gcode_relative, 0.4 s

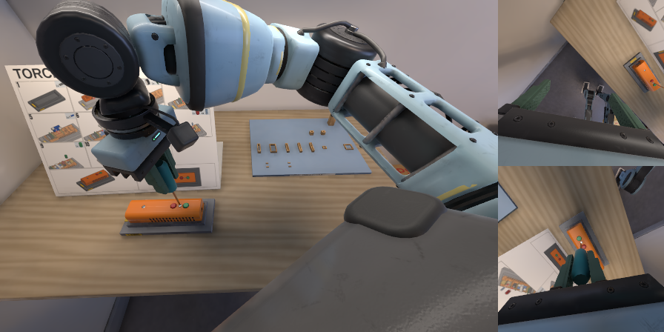R 473 -36 145, 1 0 -100, -66 75 -1, 25. L 469 289 265, 0 0 -100, 0 -100 0, 110. Base. Head -34 48. Camera 219 -44 411, 55 -38 -74, -56 -83 0

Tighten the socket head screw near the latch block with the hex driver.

T1 G91 G1 X-0.2 Y0.1 Z0.4 A-0.1 B0.0 C17.7 S0.4
